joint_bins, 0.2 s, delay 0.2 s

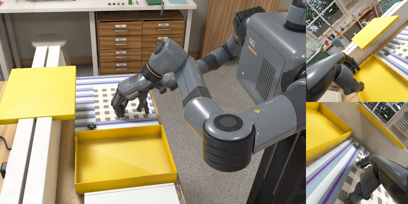R joints -19 46 -16 123 14 -54 36, 452 -315 14, 2 0 -100, 100 -1 2, 96, tips 17 -12 122, 29 106 123, 6 108 124, -18 107 121. L joints 78 42 -77 124 46 -87 94, 496 -52 237, -1 0 -100, -99 10 1, 36, tips 17 -20 123, 26 -73 124, 6 -73 124, -15 -74 121. Torso joints 699. Camera 598 738 834, -17 -79 -58, -98 18 4

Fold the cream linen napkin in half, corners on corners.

127 127 128 129 127 128 129 255 128 128 128 128 128 128 128 128 128 128 128 128 128 128 128 128 128 128 128 96 128 128 128 128 128 128 128 128 128 128 128 128 128
